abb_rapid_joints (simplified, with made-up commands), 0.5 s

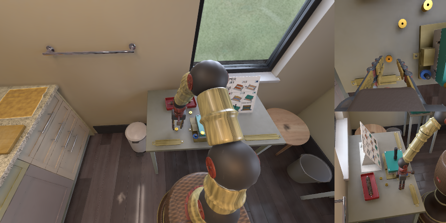R joints 5 19 41 93 -1 27 12, 547 -46 57, 0 -1 -100, -28 -96 1, 42. Torso joints 267. Base. Camera 51 172 951, 58 -16 -80, -27 -96 0
MoveAbsJ [5.0,18.8,41.3,92.5,-0.9,27.1,12.3], v10, fine, tool0;
g_MoveTo 41.8;
Set_torso [267.1];
Set_base [0.0,0.0,0.0];

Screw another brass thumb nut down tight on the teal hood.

MoveAbsJ [4.9,20.0,41.6,91.7,0.6,26.2,-1.0], v30, fine, tool0;
